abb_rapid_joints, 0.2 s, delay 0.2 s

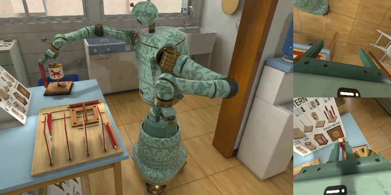R joints 114 44 -113 69 -124 55 36, 744 -387 249, 69 -16 -71, -22 -98 0, 19. L joints 119 122 -102 134 129 -123 55, 239 486 176, 1 -1 -100, 0 100 -1, 110. Torso joints 270. Base. Camera 581 1118 717, -33 -81 -48, -93 37 2
T_ROB_R: MoveAbsJ [113.9,43.5,-113.0,69.0,-124.4,55.0,36.5], vmax, fine, tool0;
T_ROB_R: g_MoveTo 19.0;
T_ROB_L: MoveAbsJ [119.2,121.9,-101.9,133.8,129.0,-123.2,55.4], vmax, fine, tool0;
T_ROB_L: g_MoveTo 110.0;
Set_torso [269.8];
Set_base [0.0,0.0,0.0];

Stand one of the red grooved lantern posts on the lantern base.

T_ROB_R: MoveAbsJ [114.1,43.7,-113.3,70.9,-126.0,55.6,38.5], vmax, fine, tool0;
T_ROB_R: g_MoveTo 0.0;
Set_base [-0.1,-0.1,0.0];
